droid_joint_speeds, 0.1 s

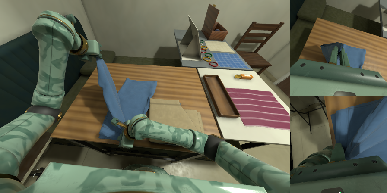R joints 41 7 -78 108 65 -87 22, 276 146 800, -4 55 -84, 100 0 -5, 0. L joints 53 30 -16 119 81 -137 82, 573 273 1075, 70 1 -71, 4 -100 2, 9. Torso joints 298. Base. Camera 156 7 1326, 61 6 -79, 9 -100 0

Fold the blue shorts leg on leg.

[0.00, 0.00, 0.00, 0.00, -0.01, 0.00, 0.00, 1.00, 0.12, -0.32, -0.25, -0.26, -0.40, 0.36, -0.27, 0.93, 0.001, 0.000, 0.000, 0.00]
